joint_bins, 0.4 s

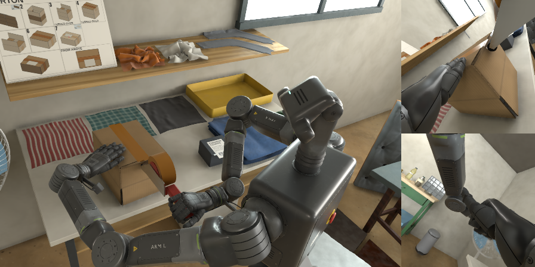R joints 87 7 -122 126 138 56 -64, 248 202 987, 24 76 -60, 14 58 80, 0, tips 67 94 80, 22 41 72, 5 37 69, -12 37 70, -29 51 81. L joints 59 33 -44 57 113 -69 -73, 597 165 934, 12 -46 -88, -23 85 -47, 29, tips 49 -106 74, 27 -145 95, 4 -154 102, -18 -148 94, -40 -124 84. Torso joints 304. Base. Camera -155 684 1805, 47 -65 -60, -76 -64 10

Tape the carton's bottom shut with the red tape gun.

124 133 132 126 127 121 125 0 128 128 128 128 128 128 128 128 128 128 128 128 128 128 128 128 128 128 127 128 128 127 75 128 128 128 128 128 128 128 128 128 128 128 128 128 128 128 129 128 128 128
